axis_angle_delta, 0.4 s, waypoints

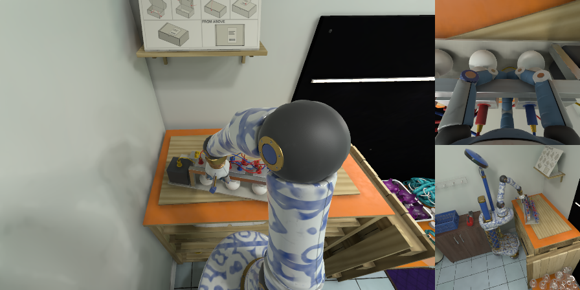R 432 121 980, 23 -6 -97, 67 73 12, 0, tips 0 -7 133, 5 1 133, -5 2 134. Base. Head -3 46. Camera 18 148 1597, 70 -4 -72, -5 -100 0

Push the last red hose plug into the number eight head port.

position: 2.4 0.0 0.8; rotation: -0.03 -0.14 0.99 1.9; gripper: 3.5; thumb: 0.0 2.5 -2.6; index: -3.1 -1.6 -4.3; middle: 3.0 -1.7 -4.3
base: 0.0 0.0 0.0
head: 0.0 0.1
